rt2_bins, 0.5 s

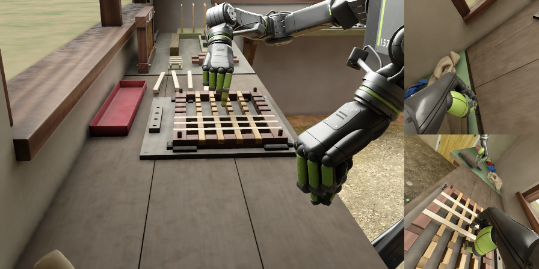R 435 -194 66, 4 4 -100, 26 97 5, 19, tips 15 23 125, 15 71 126, 7 43 72, -10 41 63, -21 39 58. L 444 357 85, -1 -1 -100, -100 -1 1, 0, tips 14 -38 123, 19 -49 125, 6 -44 68, -10 -41 60, -21 -40 55. Base. Camera 706 835 378, -19 -91 -36, -98 20 -1

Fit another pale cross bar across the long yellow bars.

0 120 52 133 124 130 56 206 128 128 128 128 128 128 128 128 128 128 129 128 128 128 129 128 128 128 128 128 128 255 128 128 128 128 128 128 128 128 128 128 128 128 128 128 128 128 128 128
